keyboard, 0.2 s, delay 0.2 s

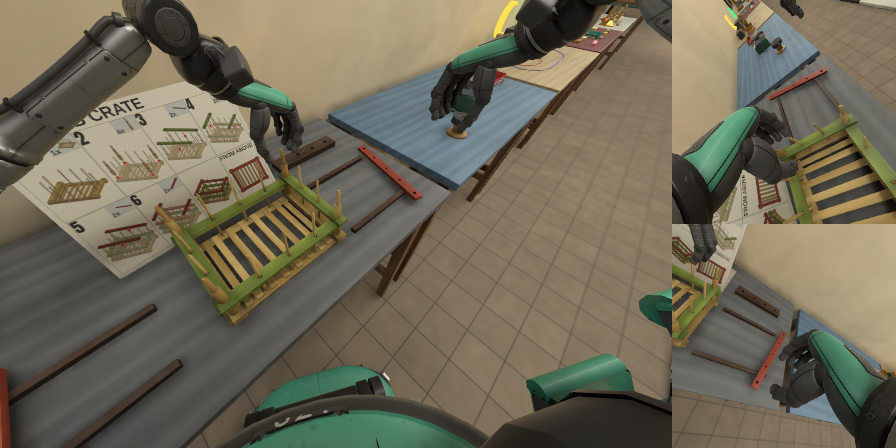R 221 200 419, 0 100 0, -55 0 84, 40, tips 14 19 124, 21 74 125, 4 74 125, -12 75 122, -28 77 109. L -97 251 376, 1 100 -2, -69 -1 -73, 40, tips 14 -19 124, 21 -74 125, 4 -74 125, -13 -75 122, -28 -77 110. Base. Head -14 44. Camera 466, 2 78 62, 100 -3 0

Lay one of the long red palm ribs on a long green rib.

L> a37 r6 s13 q4
